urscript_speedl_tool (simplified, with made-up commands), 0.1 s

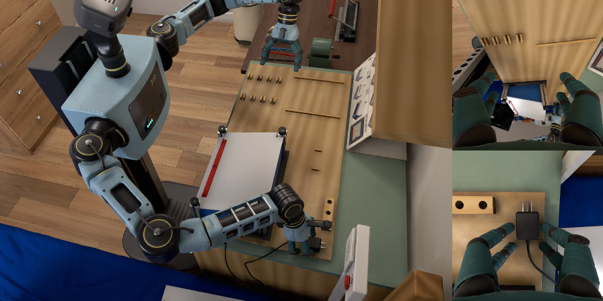R 140 963 395, 28 96 -7, -26 0 -97, 38, tips 19 -28 131, 19 27 131, -19 27 131, -19 -28 131. L 118 780 956, -14 93 -33, 92 0 -39, 99, tips 19 58 131, 19 -58 131, -19 -58 131, -19 58 131. Base. Camera 1793, -7 79 61, 100 9 0

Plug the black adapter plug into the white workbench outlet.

right: speedl(in_tool([0.000, 0.000, 0.000, 0.00, 0.00, 0.00]), a=5)
right: rq_move(226)
right: set_thumb([0.000, 0.071, -0.035])
right: set_index([0.000, -0.093, -0.056])
right: set_middle([0.000, -0.093, -0.056])
right: set_ring([0.000, 0.092, -0.056])
left: speedl(in_tool([0.000, 0.000, 0.000, 0.00, 0.00, 0.00]), a=5)
left: rq_move(28)
left: set_thumb([0.000, 0.000, 0.000])
left: set_index([0.000, 0.000, 0.000])
left: set_middle([0.000, 0.000, 0.000])
left: set_ring([0.000, 0.000, 0.000])
set_base([0.000, 0.000, 0.00])
